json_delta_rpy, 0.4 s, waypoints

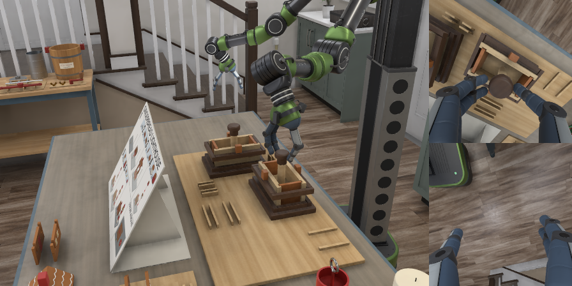R 569 -398 -15, 0 0 -100, 100 0 0, 126, tips 0 -75 146, 12 74 147, -12 74 147. L 481 723 162, 4 -5 -100, -60 80 -6, 42, tips 0 30 145, 12 -30 147, -12 -29 146. Base. Camera 680 1739 699, -1 -90 -44, -100 3 -4

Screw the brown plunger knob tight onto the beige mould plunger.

{"right": {"position": {"x": -0.2, "y": 0.1, "z": 0.1}}, "left": {"position": {"x": -2.6, "y": 0.8, "z": 1.0}, "rotation": {"roll": 0.7, "pitch": 0.7, "yaw": 52.4}, "thumb": {"thumb_x": 0.0, "thumb_y": -0.3, "thumb_z": 0.0}, "index": {"index_x": 0.0, "index_y": -0.2, "index_z": -0.1}, "middle": {"middle_x": 0.0, "middle_y": -0.6, "middle_z": 0.0}}, "base": {"forward": -0.1, "left": 0.0, "turn_left": 0.0}}
